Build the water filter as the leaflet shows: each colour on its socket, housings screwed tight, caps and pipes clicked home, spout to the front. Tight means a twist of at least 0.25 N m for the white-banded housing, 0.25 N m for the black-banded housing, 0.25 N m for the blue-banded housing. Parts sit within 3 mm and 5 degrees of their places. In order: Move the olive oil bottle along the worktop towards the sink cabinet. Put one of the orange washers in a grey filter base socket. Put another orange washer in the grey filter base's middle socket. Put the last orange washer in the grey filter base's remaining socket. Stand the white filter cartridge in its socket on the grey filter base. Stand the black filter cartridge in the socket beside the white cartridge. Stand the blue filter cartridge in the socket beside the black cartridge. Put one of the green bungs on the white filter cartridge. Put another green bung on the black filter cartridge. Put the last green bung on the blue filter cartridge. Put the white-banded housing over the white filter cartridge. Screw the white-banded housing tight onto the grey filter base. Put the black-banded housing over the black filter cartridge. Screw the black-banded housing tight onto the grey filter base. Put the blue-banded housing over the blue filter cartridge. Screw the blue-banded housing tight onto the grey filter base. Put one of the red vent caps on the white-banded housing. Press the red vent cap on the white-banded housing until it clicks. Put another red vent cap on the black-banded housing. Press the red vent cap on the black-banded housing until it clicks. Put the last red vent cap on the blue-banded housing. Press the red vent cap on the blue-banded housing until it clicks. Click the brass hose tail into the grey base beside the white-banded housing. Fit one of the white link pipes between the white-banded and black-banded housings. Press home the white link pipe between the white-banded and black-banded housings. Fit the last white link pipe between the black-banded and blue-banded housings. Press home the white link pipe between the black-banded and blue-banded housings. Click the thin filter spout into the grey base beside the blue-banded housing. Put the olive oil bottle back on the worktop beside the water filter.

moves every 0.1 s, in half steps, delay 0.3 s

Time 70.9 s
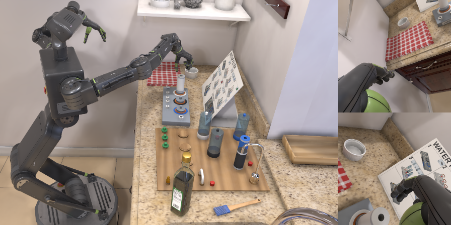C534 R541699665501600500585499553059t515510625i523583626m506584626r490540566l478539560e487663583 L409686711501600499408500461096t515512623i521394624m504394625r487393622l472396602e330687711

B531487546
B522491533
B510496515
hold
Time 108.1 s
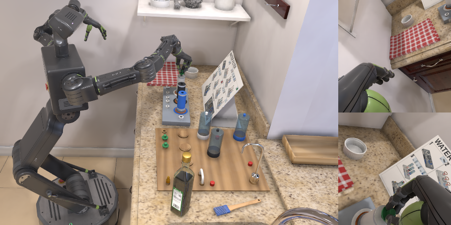C534 R540702663500600501585500552005t515535624i524555625m506556625r490543556l478542551e491664579 L409686719501600499408500462096t515512623i521394624m504394625r487393622l472396602e329687720

R500508496
R500508498498500500500e496496506
R500508498
R498508496
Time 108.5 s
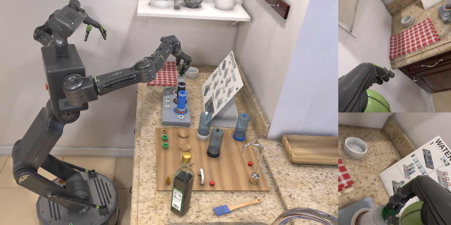C534 R540703663500600500585500553005t515535624i524555625m506556625r490543556l478542551e491665579 L409686719501600499408500462096t515512623i521394624m504394625r487393622l472396602e329687720

R498512496
R500514496
R500516496
R500520496 L500498498
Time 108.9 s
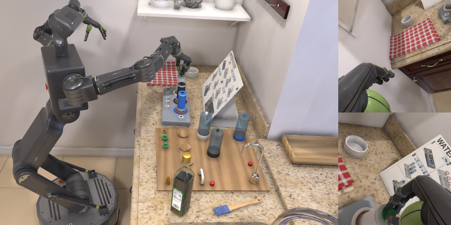C534 R540705663500600500585500553005t515535624i524554625m506556625r490543556l478542551e491664579 L408686719501600499408500462096t515512623i521394624m504394625r487393622l472396602e329687720

R500520496
R500524496
R500526496
R500528496
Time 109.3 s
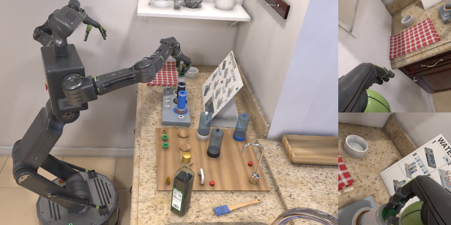C534 R540705663501600500585499553005t515535624i524554625m506556625r490543556l478542551e491665579 L408686719501600499408500462096t515512623i521394624m504394625r487393622l472396602e329687720

R500530496
R500530496
R500536496
R500540496
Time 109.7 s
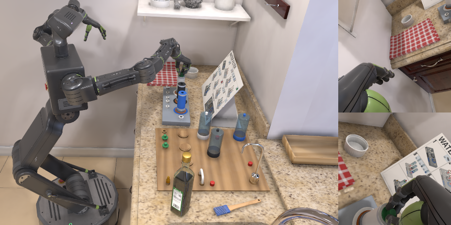C534 R540707663501600501585499553005t515535624i524554625m506556625r490543556l478542551e491665579 L408686719501600499408500462096t515512623i521394624m504394625r487393622l472396602e329687720

R500544496
R502548496
R502552496
R506502500500500500500
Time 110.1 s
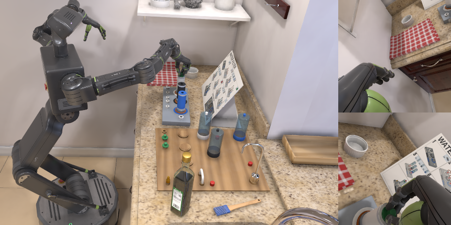C534 R540707663502600501585498552006t514534624i523554625m506556625r490543556l478542551e492666578 L408686719501600499408501462096t515512623i521394624m504394625r487393622l472396602e329687720

hold
hold
hold
hold
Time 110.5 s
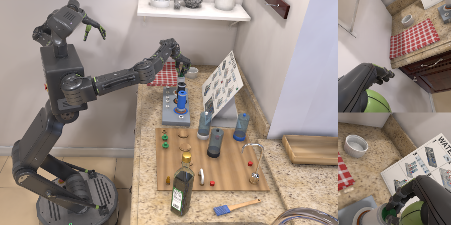C534 R541707664502600501585498552006t514534624i524554625m506556625r490543556l478542551e492666578 L408686719501600499408500462096t515512623i521394624m504394625r487393622l472396602e329687720

hold
R500498498500500500500
hold
hold
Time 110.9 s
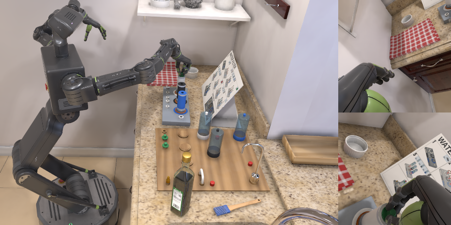C534 R541707664502600501585498553006t514534624i524554625m506555625r490543556l478542551e492666578 L408686719501600499408500462096t515512623i521394624m504394625r487393622l472396602e329687720

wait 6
Rt501511497i499495498m500495498
R500500498t500504499i500498499m500498499
R502502498t500499500i500501500m500501500
Rt500497500i500503500m500503500
R500504498t500495500i500505500m500505500
Rt501486500i501520500m500517500r500498504l500500503
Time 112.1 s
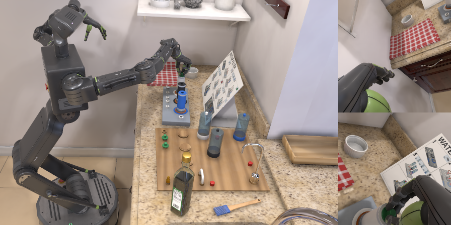C534 R541707664501600501585498552007t514533624i524554625m506556625r490543556l478542551e492666579 L409686719501600499408500462096t515512623i521394624m504394625r487393622l472396602e329687720

Rt501484499i501523500r500499503l500499503
Ri500522500m500515501r500498507l501498506
Rt500499500i499505500m500509501r500499504
Rt500504501i499497501m500504501r500500504l500500503
